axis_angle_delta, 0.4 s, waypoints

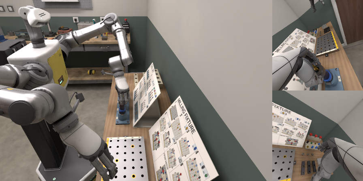R 412 -618 294, 0 0 -100, 81 -59 0, 104, tips 9 -10 133, 25 112 135, 7 113 135, -11 113 131. L 490 -130 157, 0 0 -100, -36 93 0, 34, tips 14 -25 134, 25 -75 136, 7 -76 136, -11 -70 131. Base. Camera 504 -904 735, 8 83 -55, 100 -10 0

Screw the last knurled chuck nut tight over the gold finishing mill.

right position: 0.0 0.0 0.0; rotation: 0.25 0.01 0.97 0.4
left position: 0.0 0.0 0.0; rotation: 0.03 0.05 1.00 2.3; gripper: 3.7; thumb: 0.0 0.1 0.0; index: 0.0 -0.1 0.0; middle: 0.0 -0.2 0.0; ring: 0.0 -0.1 0.0
base: 0.0 0.0 0.0
